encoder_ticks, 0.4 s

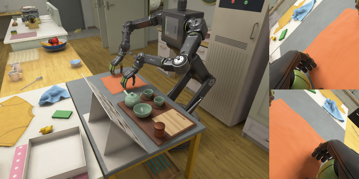R joints 69 44 -97 106 34 -55 69, 499 -143 789, -1 1 -100, 98 21 0, 53, tips 15 13 124, 21 81 125, 4 81 125, -13 82 121, -27 83 109. L joints 58 33 -83 104 27 -72 70, 491 81 789, -1 1 -100, -99 12 1, 53, tips 15 -13 124, 21 -81 125, 4 -81 125, -12 -82 122, -28 -84 109. Torso joints 403. Base. Camera 894 1147 1444, -33 -79 -52, -91 41 -3
2838,2553,942,3249,2433,1426,2833,53,15,13,124,21,81,125,4,81,125,-13,82,121,-27,83,109,2707,2425,1102,3235,2356,1231,2846,53,15,-13,124,21,-81,125,4,-81,125,-12,-82,122,-28,-84,109,403,0,0,2048

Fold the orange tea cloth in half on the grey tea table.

2810,2542,940,3219,2406,1449,2839,53,15,13,124,21,80,125,4,81,125,-13,81,121,-28,84,109,2681,2416,1095,3210,2327,1253,2856,53,15,-13,124,21,-81,125,4,-81,125,-12,-82,122,-27,-83,109,403,0,0,2048
